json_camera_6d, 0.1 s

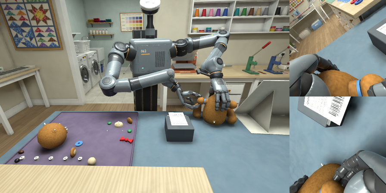R 303 24 792, 94 13 -31, -10 99 9, 32, tips 16 21 123, 26 70 124, 6 69 125, -14 43 56. L 374 38 761, -2 92 39, -5 -39 92, 95, tips 9 7 123, 29 -101 125, 6 -106 124, -17 -102 121. Base. Camera 469, -2 -91 -42
{"right": {"position": [0.303, 0.024, 0.792], "rotation": [-0.316, 0.055, -0.947, -0.102, 0.990, 0.092], "gripper": 0.032, "thumb": [0.016, 0.021, 0.123], "index": [0.026, 0.070, 0.124], "middle": [0.006, 0.069, 0.125], "ring": [-0.014, 0.043, 0.056]}, "left": {"position": [0.374, 0.038, 0.761], "rotation": [-0.998, 0.005, -0.055, -0.053, -0.389, 0.920], "gripper": 0.095, "thumb": [0.009, 0.007, 0.123], "index": [0.029, -0.101, 0.125], "middle": [0.006, -0.106, 0.124], "ring": [-0.017, -0.102, 0.121]}, "base": [0.000, 0.000, 0.000]}

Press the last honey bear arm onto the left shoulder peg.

{"right": {"position": [0.302, 0.025, 0.790], "rotation": [-0.316, 0.053, -0.947, -0.104, 0.990, 0.090], "gripper": 0.017, "thumb": [0.022, 0.069, 0.101], "index": [0.024, 0.046, 0.116], "middle": [0.006, 0.046, 0.114], "ring": [-0.014, 0.043, 0.056]}, "left": {"position": [0.372, 0.048, 0.767], "rotation": [-0.999, -0.004, -0.053, -0.047, -0.394, 0.918], "gripper": 0.079, "thumb": [0.018, -0.049, 0.121], "index": [0.027, -0.069, 0.127], "middle": [0.006, -0.085, 0.125], "ring": [-0.017, -0.093, 0.122]}, "base": [0.000, 0.000, 0.000]}
